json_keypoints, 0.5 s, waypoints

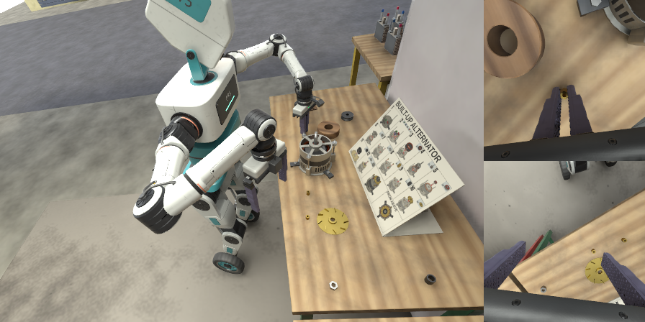R 359 -299 248, 0 0 -100, 40 91 0, 128. L 388 257 27, 0 0 -100, -40 -92 0, 12. Base. Camera 521 -756 887, -32 63 -71, 94 29 -16
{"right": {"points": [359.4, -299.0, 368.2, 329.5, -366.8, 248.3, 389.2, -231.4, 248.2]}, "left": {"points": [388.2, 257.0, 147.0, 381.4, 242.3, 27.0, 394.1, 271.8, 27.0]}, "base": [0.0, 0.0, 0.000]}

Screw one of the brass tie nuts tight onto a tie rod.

{"right": {"points": [359.2, -299.1, 368.3, 329.3, -366.8, 248.3, 389.1, -231.4, 248.2]}, "left": {"points": [395.9, 191.8, 253.8, 396.6, 181.6, 133.8, 395.2, 202.0, 133.8]}, "base": [0.1, -0.1, 0.000]}
